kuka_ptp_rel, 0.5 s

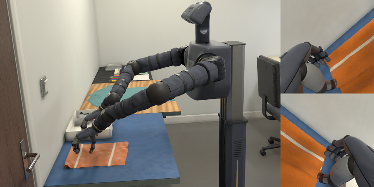R joints 78 20 -105 82 31 -59 90, 655 -56 79, 16 0 -99, 99 -4 16, 44, tips 15 17 124, 21 76 125, 4 76 125, -12 77 121, -28 79 109. L joints 82 34 -111 80 40 -33 69, 680 162 79, 15 -3 -99, -96 21 -15, 44, tips 15 -18 124, 21 -77 125, 4 -76 125, -13 -77 122, -28 -79 109. Torso joints 737. Base. Camera 552 1682 748, -10 -96 -26, -99 12 -6

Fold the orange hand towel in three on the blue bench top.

R: PTP_REL {A1 1.08, A2 2.85, A3 -0.22, A4 12.06, A5 2.28, A6 -8.34, A7 3.77}
L: PTP_REL {A1 2.54, A2 5.65, A3 -1.11, A4 12.15, A5 1.83, A6 -6.07, A7 -0.12}
